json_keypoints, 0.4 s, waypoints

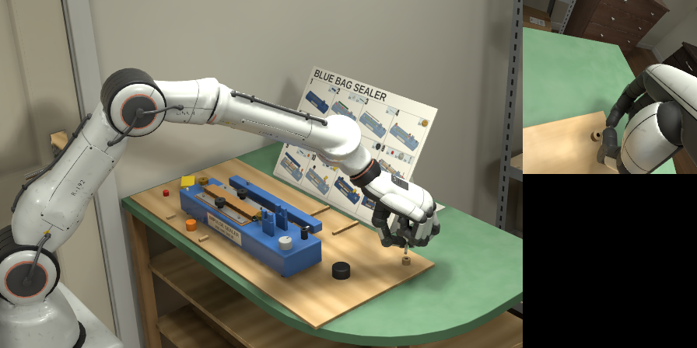R 763 -271 47, 1 -1 -100, 71 -71 2, 0, tips 24 55 154, 26 79 156, 9 62 91, -14 59 81, -31 59 73. Base. Camera -321 -1293 960, 52 73 -44, 80 -60 -5
{"arm": {"points": [761.5, -269.9, 167.3, 756.1, -264.4, 47.1, 770.3, -278.6, 47.5], "thumb": [24.4, 55.4, 153.9], "index": [26.3, 78.7, 156.3], "middle": [9.4, 62.3, 90.5], "ring": [-14.3, 58.9, 80.8], "little": [-30.7, 58.8, 72.9]}, "base": [0.0, 0.0, 0.000]}

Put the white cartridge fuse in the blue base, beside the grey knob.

{"arm": {"points": [718.3, -228.2, 227.5, 713.1, -223.0, 107.3, 727.7, -236.6, 107.7], "thumb": [24.9, 58.3, 152.2], "index": [26.7, 75.4, 154.0], "middle": [9.4, 64.3, 88.6], "ring": [-14.3, 60.9, 78.8], "little": [-30.7, 59.8, 71.9]}, "base": [-0.1, -0.2, 0.000]}
